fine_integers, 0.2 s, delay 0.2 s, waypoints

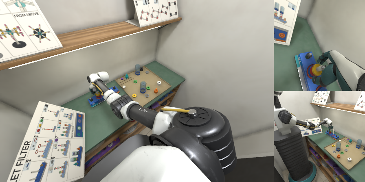R 660 -84 90, 0 0 -100, 77 64 0, 51, tips 16 14 125, 24 79 126, 7 80 125, -10 40 62, -22 41 56. Base. Head -38 50. Camera 54 -50 720, 50 -40 -77, -62 -79 0
66032,-8390,9032,13388,28413,-14,5051,1551,1373,12483,2385,7892,12566,655,7956,12537,-1008,3969,6236,-2162,4058,5611,0,0,0,-6641,8724

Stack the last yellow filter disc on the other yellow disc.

65658,-9047,13930,13430,28370,26,5012,1555,1408,12488,2382,7938,12539,649,8018,12491,-1008,3973,6517,-2179,3954,5828,49,41,-7,-6611,8727
